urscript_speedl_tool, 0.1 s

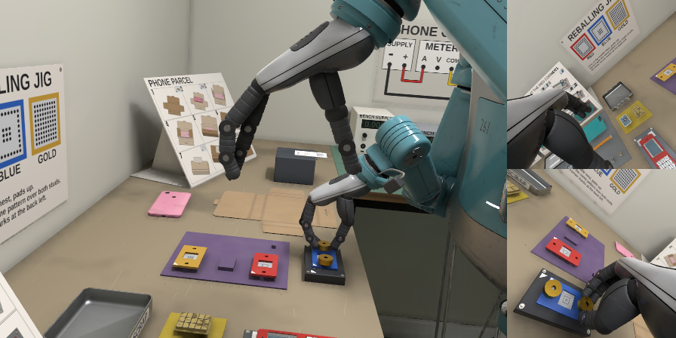R 151 337 769, 0 100 0, -93 0 36, 18, tips 12 30 124, 24 63 125, 7 63 125. L 47 114 447, 8 100 0, 100 -8 -3, 96, tips 15 12 123, 21 -106 124, 4 -106 125. Base. Camera 374, 2 26 96, 100 -7 0

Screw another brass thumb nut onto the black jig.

speedl(in_tool([0.002, 0.000, -0.020, 0.00, 0.00, 0.00]), a=5) # right
rq_move(203) # right
set_thumb([0.000, 0.000, 0.000]) # right
set_index([-0.002, 0.010, 0.001]) # right
set_middle([-0.002, 0.009, 0.001]) # right
speedl(in_tool([0.000, 0.000, 0.000, 0.00, 0.00, 0.00]), a=5) # left
rq_move(0) # left
set_thumb([0.000, 0.000, 0.000]) # left
set_index([0.000, 0.000, 0.000]) # left
set_middle([0.000, 0.000, 0.000]) # left
set_base([0.000, 0.000, 0.00])
